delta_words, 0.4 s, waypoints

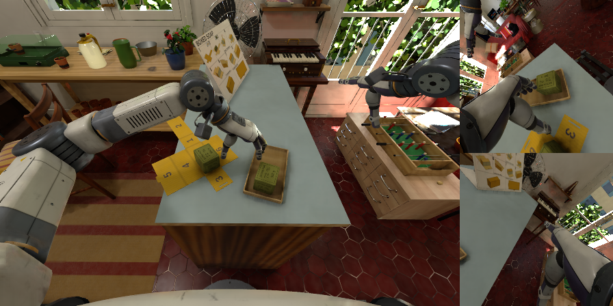R 363 301 439, 0 99 17, 0 -17 99, 96, tips -19 -24 108, 27 145 95, 4 153 102, -17 145 97, -39 125 83. L 34 383 328, -1 100 0, -100 -1 -2, 88, tips 15 5 125, 21 -98 126, 4 -98 126, -13 -99 121, -27 -98 106. Base. Head 0 49. Camera 1343, 0 75 66, 100 0 0

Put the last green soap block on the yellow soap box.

R right 0t500500500i501501499m500500500r500500500l500500499 L right 78 down 8 near 34 cw 23 tipright 1 open 1t500501500i500500500m500499500r500500500l499499499 B500500500
